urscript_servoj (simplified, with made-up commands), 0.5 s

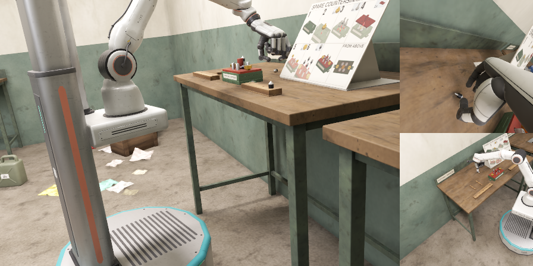R joints 1 30 81 -59 70 66, 736 -127 907, 0 0 -100, 37 -93 0, 21, tips 24 35 156, 25 92 157, 9 62 105, -14 57 94, -30 55 85. Torso joints 400. Base. Camera -375 -1227 1058, 50 82 -28, 83 -55 -11
servoj([0.0189, 0.5167, 1.4184, -1.0358, 1.2295, 1.1494])
rq_move(216)
set_thumb([0.024, 0.035, 0.156])
set_index([0.025, 0.092, 0.157])
set_middle([0.009, 0.062, 0.105])
set_ring([-0.014, 0.057, 0.094])
set_little([-0.030, 0.055, 0.085])
set_torso([0.400])
set_base([0.000, 0.000, 0.0000])

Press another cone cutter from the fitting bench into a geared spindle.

servoj([0.0203, 0.5160, 1.4234, -1.0328, 1.2194, 1.1468])
rq_move(232)
set_thumb([0.024, 0.042, 0.155])
set_index([0.025, 0.090, 0.157])
set_middle([0.008, 0.062, 0.105])
set_ring([-0.015, 0.057, 0.094])
set_little([-0.029, 0.055, 0.085])
set_base([0.000, 0.000, 0.0001])
